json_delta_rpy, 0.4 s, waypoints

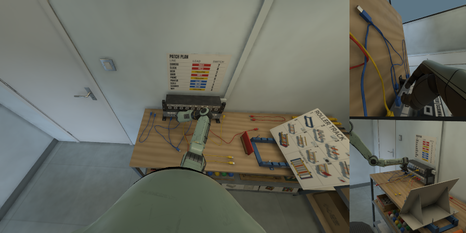R 729 -20 103, 64 20 -74, -24 97 5, 8, tips 18 36 149, 21 74 150, 8 53 90, -14 48 80. Base. Head 2 51. Camera 106 3 888, 63 3 -78, 4 -100 0

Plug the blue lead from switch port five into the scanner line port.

{"arm": {"position": {"x": -37.2, "y": 80.6, "z": 105.4}, "rotation": {"roll": -3.1, "pitch": 19.6, "yaw": -9.6}, "grip": 0.14, "thumb": {"thumb_x": 1.3, "thumb_y": -5.3, "thumb_z": 0.0}, "index": {"index_x": -1.1, "index_y": 6.6, "index_z": 0.0}, "middle": {"middle_x": 0.0, "middle_y": 0.0, "middle_z": 0.1}, "ring": {"ring_x": 0.0, "ring_y": 0.0, "ring_z": 0.1}}, "base": {"forward": 0.1, "left": 0.0, "turn_left": 0.0}}
